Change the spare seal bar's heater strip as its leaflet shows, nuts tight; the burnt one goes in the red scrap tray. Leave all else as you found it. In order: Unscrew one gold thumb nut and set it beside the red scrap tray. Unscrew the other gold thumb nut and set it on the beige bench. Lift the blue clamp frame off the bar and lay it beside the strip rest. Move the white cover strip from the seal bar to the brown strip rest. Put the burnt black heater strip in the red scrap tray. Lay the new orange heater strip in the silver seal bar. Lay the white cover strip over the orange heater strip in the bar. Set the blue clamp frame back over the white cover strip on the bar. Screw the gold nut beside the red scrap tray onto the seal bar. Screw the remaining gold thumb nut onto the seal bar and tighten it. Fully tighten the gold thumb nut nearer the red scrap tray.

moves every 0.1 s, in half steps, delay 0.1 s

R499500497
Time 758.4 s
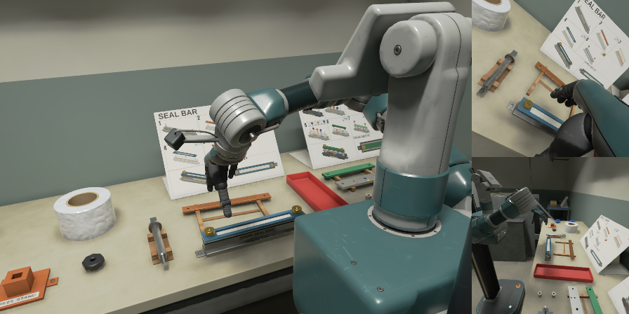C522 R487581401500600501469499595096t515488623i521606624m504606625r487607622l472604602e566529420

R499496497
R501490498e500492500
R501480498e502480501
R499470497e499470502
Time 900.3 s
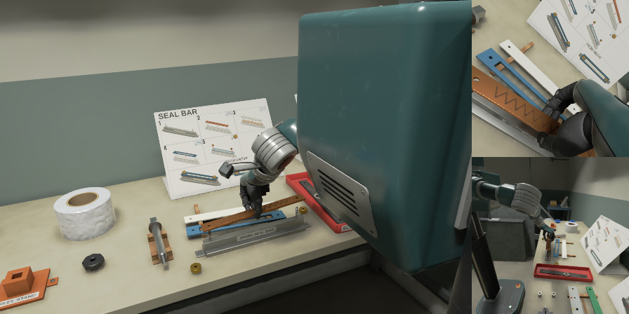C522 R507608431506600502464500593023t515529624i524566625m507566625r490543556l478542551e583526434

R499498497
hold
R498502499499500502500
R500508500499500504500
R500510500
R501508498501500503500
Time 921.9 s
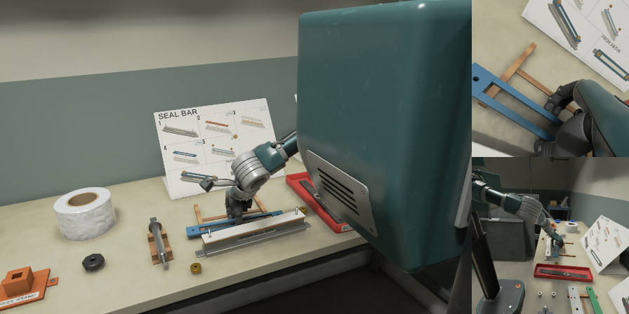C522 R495625445500600500475500597042t515518625i524575625m506575626r490540566l479539560e573538431

Rt500499500i500495500m500498500
Rt500505499i500498500m500497499
Rt501515497i499495499m500494498r500500498l500500498
Rt502524494i499492498m500491497r500500497
Rt502524493i499490497m499490496l501500497
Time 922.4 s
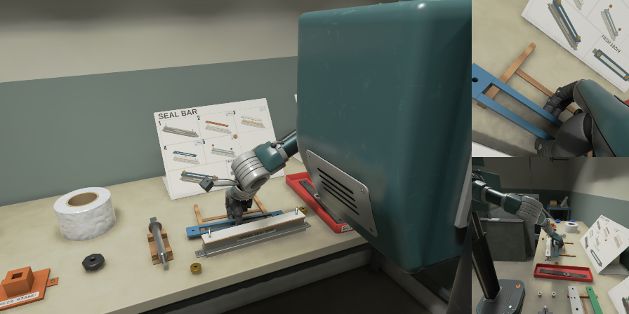C522 R495625445500600500475500597036t515521625i524572626m506572625r490540566l479539559e573538431

Rt502524493i499488497m499488496r500500497l501501497
Rt502523494r500500497
Rr500500497l500500498
Rr500500497l500500498
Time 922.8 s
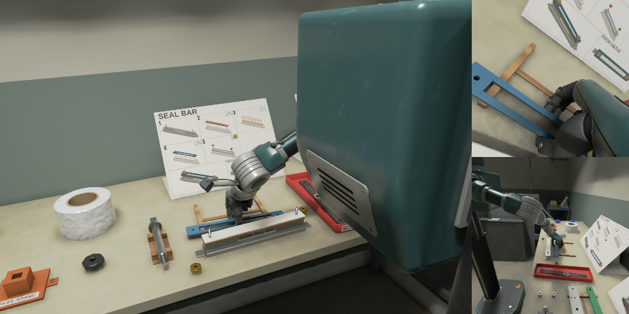C522 R495625445500600500475500597035t515523624i524572625m506572625r490540562l479540556e573538431

R499496497
R499484497r500501497l500501498
R501468498
R501448498e509468510
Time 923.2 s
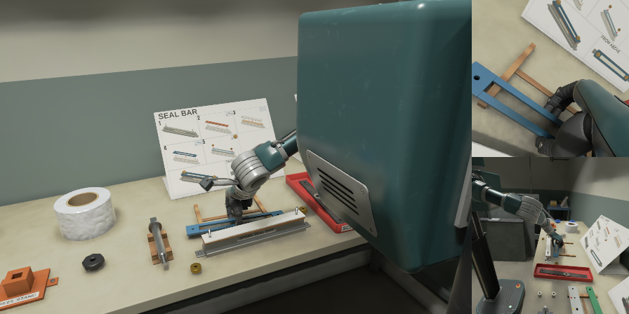C522 R495624445500600500475500597035t515522624i524572625m506572625r491540559l479540553e574537431

R501430498r499501499l500501498e510454512
R503414491e517448513
R514412480501498498500e521444512
R533438457502490494500t501523494r500501499
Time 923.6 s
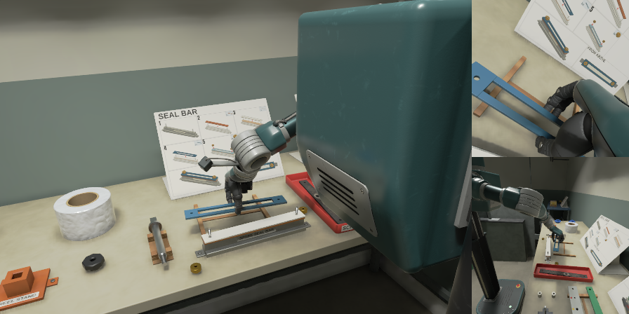C522 R495610445500600500475500597035t515522624i524572625m506572625r490541557l478541551e576528434

R549472437502484490500
R547502441501486492500
R534520455502490494500
R519532473501494496500e501514498
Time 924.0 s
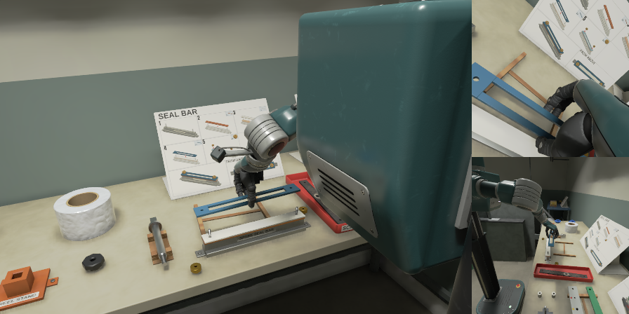C522 R504602434504600502467500594035t515522624i524572625m506572625r490542556l478541551e583522435

R507532488e492512497
R502520494e494508498
R499506496e498504499
Re498500499
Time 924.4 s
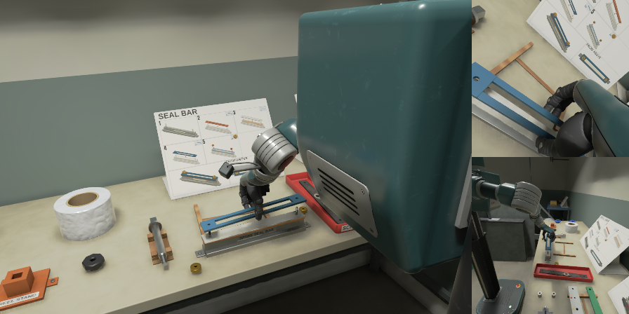C522 R507608431506600502464500593035t515522624i524572625m506572625r490542556l478541551e582525435

hold
hold
R498504499
R500508500
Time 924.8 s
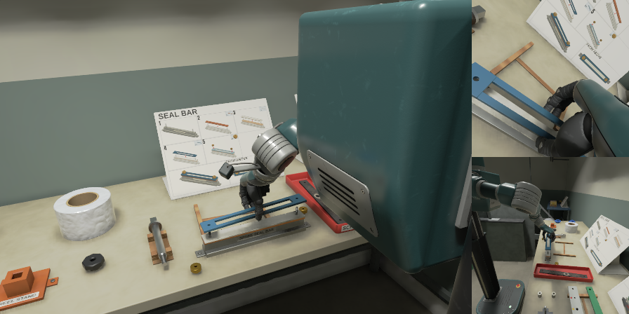C522 R507608431506600502464500593035t515522624i524572625m506572625r490542556l478541551e582525434

R501510498
R499508497
R499506497
R501504498
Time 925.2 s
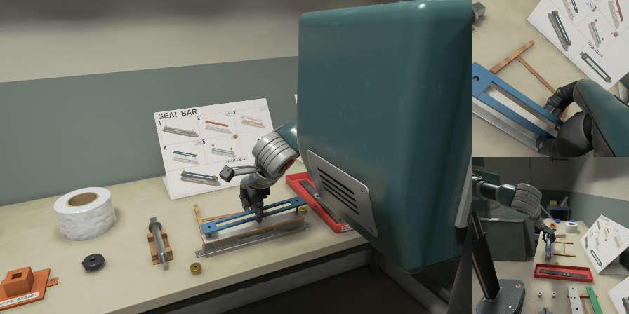C522 R507610431506600502464500593035t515522624i524572625m506572625r490542556l478541551e582526434

R499504497
R497502497500502500500
R497502497
R499500496500498500500
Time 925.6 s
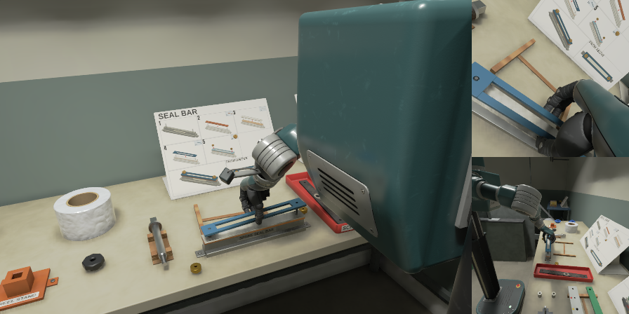C522 R507611431506600502465500593035t515522624i524572625m506572625r490542556l478541551e582527434

hold
hold
hold
R498500499
R498502499499498502500
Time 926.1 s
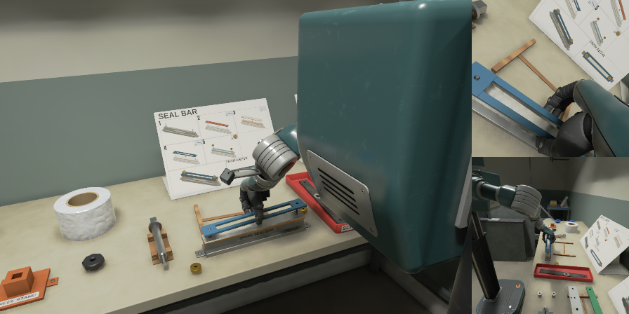C522 R507612431506600502464500593035t515522624i524572625m506572625r490542556l478541551e582527434

R499504497499498504500
R501506498499500504500
R501506498499500504500
hold
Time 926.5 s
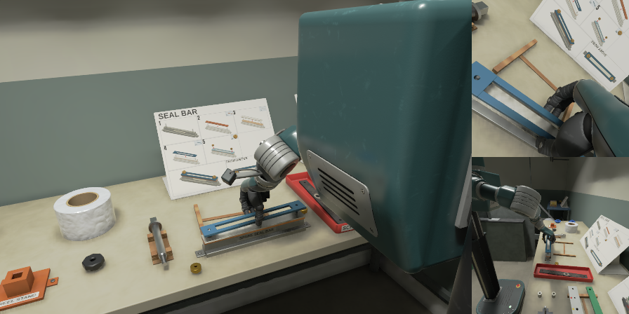C522 R507613431504600501463500593035t515522624i524572625m506572625r490542556l478541551e583528434

R501502498499500502500
R499502496499502502500
hold
R499498497
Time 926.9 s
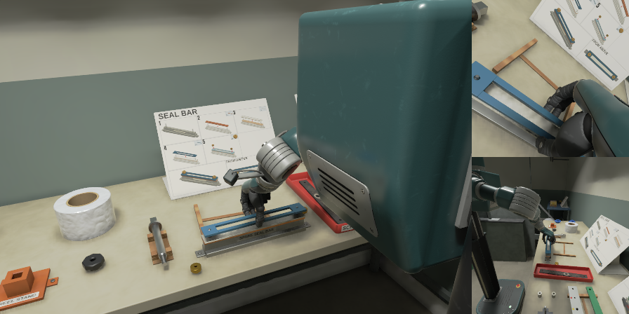C522 R507614431502600500464501593035t515522624i524572625m506572625r490542556l478541551e585529434

R498498499500498500500
hold
hold
hold
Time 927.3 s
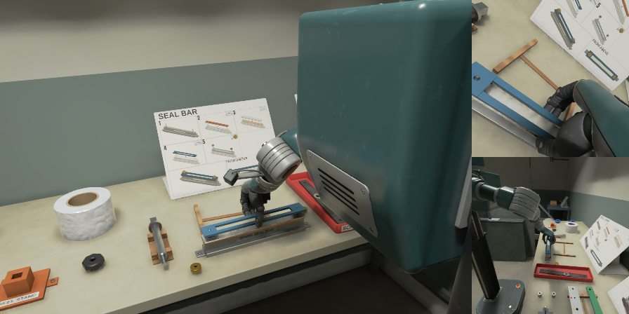C522 R507614431502600500463501593035t515522624i524572625m506572625r490542556l478541551e585529434

R499502497
R499506497
R499510497
R499510497
R499510497
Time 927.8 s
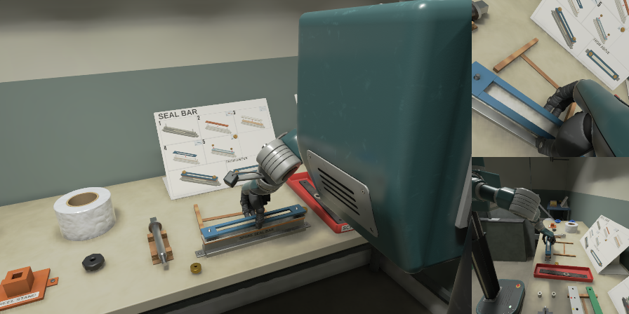C522 R507615431502600500463501593035t515522624i524572625m506572625r490542556l478541551e585530434

R499510497
R499510497
hold
hold
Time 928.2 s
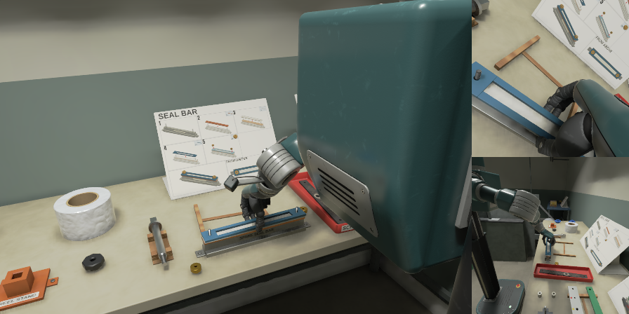C522 R507617431502600500463501593035t515522624i524572625m506572625r490542556l478541551e584532433

R499502497t501519496i499490498m500491498r500501500
Rt500507499i499496499m500496499
Rt500499500i500501500m500501500r500499500
Rt500499500m500501500r500499500
Rt500499500i500502500m500502500
Rt500498500i500502500m500502500
Rt500496500i500504500m500504500
hold
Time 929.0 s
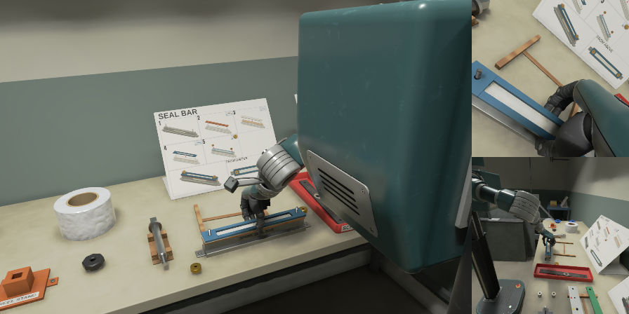C522 R507618431502600500463501593040t515520625i524574625m506574625r490542556l478541551e584532433

Ri500502500r500500503l500500503
Rr500499504l500499503
R501496498r500499507l501498506
R501484498l500499504
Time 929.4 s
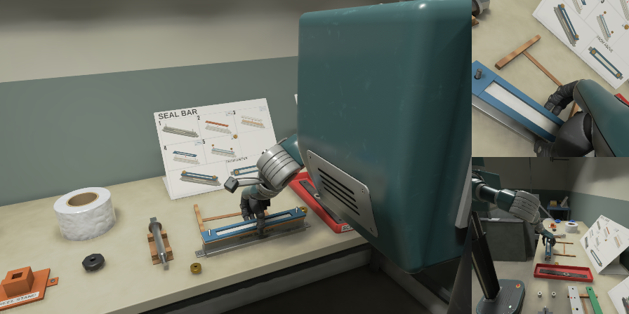C522 R507618431502600500463501593046t515516625i524577625m506577625r490541560l478541553e584532433

R499472497r500499504l500500503e501478504
R499466497r500500502l500500502
R499464497r500500502
R499476497
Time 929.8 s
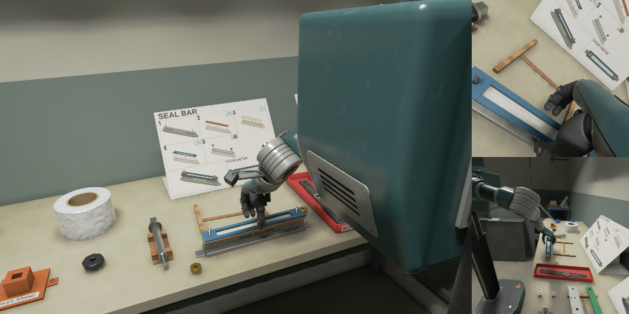C522 R507613431502600500463500593046t515516625i524577625m506577625r490540564l478540557e585529434

Rl500500501
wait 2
Ri500501500l501500501
Rt500494501i498508502m500492497
Rt500484501i496518501m499477482
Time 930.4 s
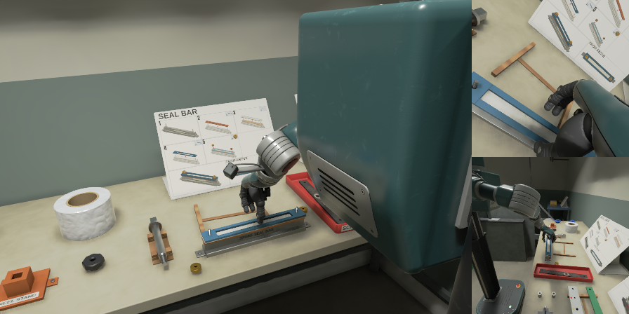C522 R507610431502600500463501593046t515516625i524577625m506577625r490541566l478539559e585527434

Rt500477499i494524499m499469463
Rt500478498i493520497m500476458
Rm501489468
Rm501499487
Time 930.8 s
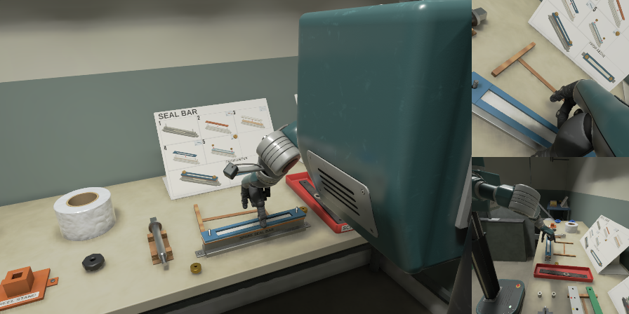C522 R507610431502600500463501593068t515491624i517604624m505544584r490541566l479539560e585527434

Rm501500494
hold
hold
R512498509502498501500t500506502i500498501
R527496520502494501500t500512501i500492501
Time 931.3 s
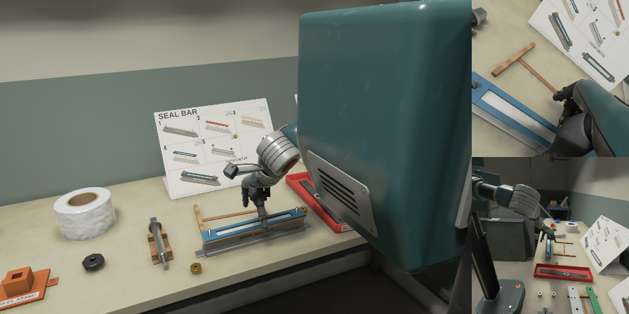C522 R507610431502600500463500593071t515488623i515604624m507544574r490541566l479539560e587527434

R546494536499490502500t500515501i500488501e561474501
R559494547499488502500t500511500i500488500
R569492557500486500500t500510500i500489500
R574492561500484500500t500512500i500488500e595466486
